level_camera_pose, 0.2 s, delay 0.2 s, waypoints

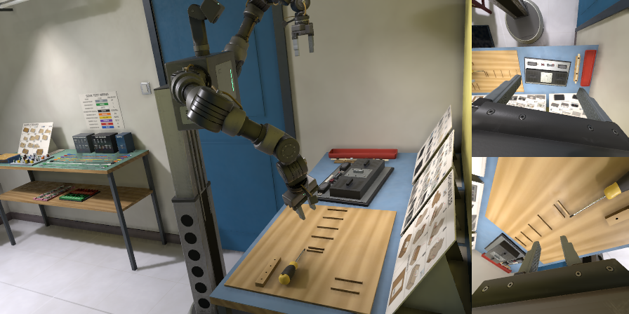R 152 577 1154, 21 90 39, -80 38 -46, 40. L 299 111 1813, 0 100 0, 67 0 74, 110. Base. Camera 738, -4 30 95, 99 15 0
R538644538521590539420538454040 L575528703500600500567500574110 B500500500

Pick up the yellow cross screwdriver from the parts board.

R530646527525584548477554419047
